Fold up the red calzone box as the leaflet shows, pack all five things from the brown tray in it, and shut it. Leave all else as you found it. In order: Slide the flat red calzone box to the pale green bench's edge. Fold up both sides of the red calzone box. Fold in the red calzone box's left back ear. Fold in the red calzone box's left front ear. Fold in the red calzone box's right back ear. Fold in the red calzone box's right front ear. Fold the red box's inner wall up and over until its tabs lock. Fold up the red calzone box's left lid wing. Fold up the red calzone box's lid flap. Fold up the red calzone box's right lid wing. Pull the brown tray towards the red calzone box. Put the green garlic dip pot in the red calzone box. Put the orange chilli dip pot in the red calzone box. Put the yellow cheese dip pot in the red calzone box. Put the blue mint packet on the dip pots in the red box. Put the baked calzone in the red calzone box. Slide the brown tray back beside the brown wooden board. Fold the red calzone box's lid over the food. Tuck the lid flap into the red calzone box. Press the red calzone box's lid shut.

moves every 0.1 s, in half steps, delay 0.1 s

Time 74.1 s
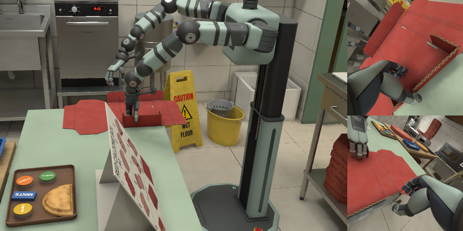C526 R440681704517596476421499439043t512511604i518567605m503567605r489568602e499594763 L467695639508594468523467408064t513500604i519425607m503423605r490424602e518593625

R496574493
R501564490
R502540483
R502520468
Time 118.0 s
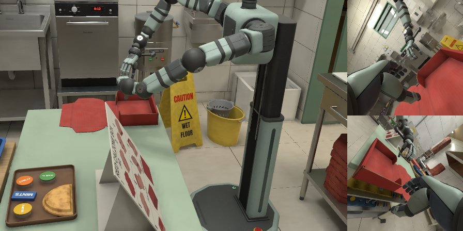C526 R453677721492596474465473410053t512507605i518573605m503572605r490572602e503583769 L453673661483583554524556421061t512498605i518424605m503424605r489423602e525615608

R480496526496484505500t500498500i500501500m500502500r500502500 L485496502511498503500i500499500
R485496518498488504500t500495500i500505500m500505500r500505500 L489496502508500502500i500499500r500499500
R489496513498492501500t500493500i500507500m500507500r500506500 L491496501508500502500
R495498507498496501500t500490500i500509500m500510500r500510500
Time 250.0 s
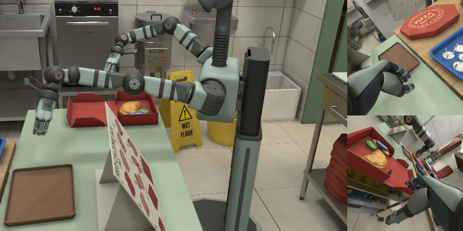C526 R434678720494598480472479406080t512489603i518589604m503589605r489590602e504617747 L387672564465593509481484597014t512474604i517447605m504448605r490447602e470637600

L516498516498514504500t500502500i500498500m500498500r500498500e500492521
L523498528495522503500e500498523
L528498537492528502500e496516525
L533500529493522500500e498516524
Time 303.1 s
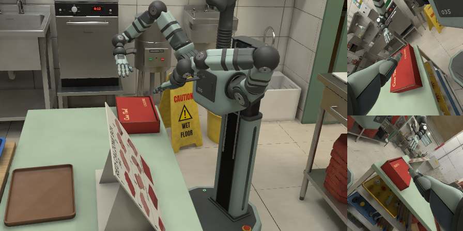C526 R447677717506596474521474406025t546587563i522620581m503629585r485622582e485598747 L504664621500600500559500419025t547413563i522379581m503371585r485378581e583600577

hold
hold
hold
hold
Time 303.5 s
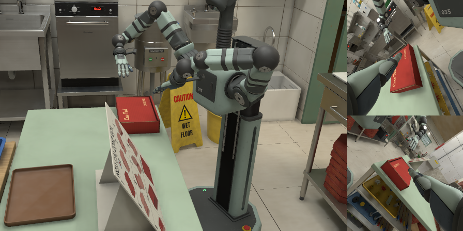C526 R447677717506596474521474406025t546587563i522620581m503629585r485622582e485598747 L504664621500600500559500419025t547413563i522379581m503371585r485378581e583600577

hold
hold
hold
hold
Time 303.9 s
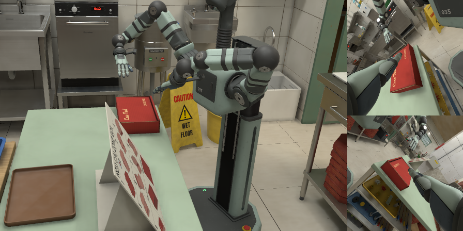C526 R447677717506596474521474406025t546587563i522620581m503629585r485622582e485598747 L504664621500600500559500419025t547413563i522379581m503371585r485378581e583600577

done
